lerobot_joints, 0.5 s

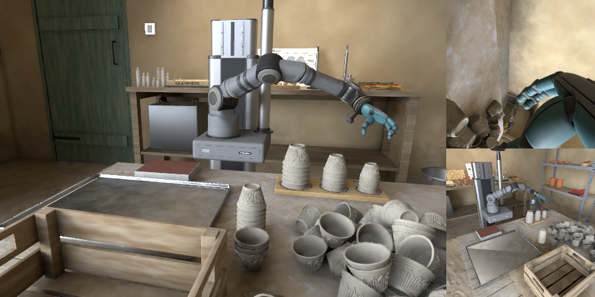R joints -49 60 60 79 62 -78 -143, 269 547 182, 81 -22 -55, 26 97 -1, 62, tips 12 2 105, 18 77 106, 4 76 106. Torso joints 244. Base. Camera 1308 284 379, -94 -21 -25, -22 97 0
{"j1.pos": -49.4, "j2.pos": 60.1, "j3.pos": 59.8, "j4.pos": 78.7, "j5.pos": 61.6, "j6.pos": -78.4, "j7.pos": -143.1, "grip.pos": 77, "thumb_x.pos": 12.2, "thumb_y.pos": 2.1, "thumb_z.pos": 104.6, "index_x.pos": 17.6, "index_y.pos": 76.7, "index_z.pos": 105.8, "middle_x.pos": 3.6, "middle_y.pos": 76.3, "middle_z.pos": 105.7, "t1.pos": 243.7, "forward.pos": 0.0, "left.pos": 0.0, "turn_left.pos": 0.0}

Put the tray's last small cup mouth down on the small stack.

{"j1.pos": -50.9, "j2.pos": 59.3, "j3.pos": 60.7, "j4.pos": 77.3, "j5.pos": 62.8, "j6.pos": -80.0, "j7.pos": -144.6, "grip.pos": 78, "thumb_x.pos": 12.2, "thumb_y.pos": 1.1, "thumb_z.pos": 104.6, "index_x.pos": 17.6, "index_y.pos": 76.9, "index_z.pos": 105.7, "middle_x.pos": 3.6, "middle_y.pos": 76.6, "middle_z.pos": 105.7, "t1.pos": 243.8, "forward.pos": 0.0, "left.pos": 0.0, "turn_left.pos": 0.0}
